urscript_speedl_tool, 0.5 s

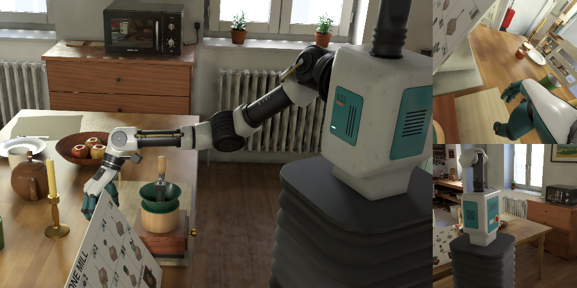R -291 791 1214, 14 99 -7, -73 6 -68, 48, tips 15 15 124, 24 78 126, 6 79 125, -10 41 66, -21 40 59. Base. Camera 902, 2 41 91, 100 -4 0

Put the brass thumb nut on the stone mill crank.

speedl(in_tool([0.001, -0.001, -0.001, 0.00, 0.00, 0.00]), a=5)
rq_move(125)
set_thumb([0.000, 0.000, 0.000])
set_index([0.000, 0.000, 0.000])
set_middle([0.000, 0.000, 0.000])
set_ring([0.000, 0.000, 0.000])
set_little([0.000, 0.000, 0.000])
set_base([-0.091, -0.090, 0.128])
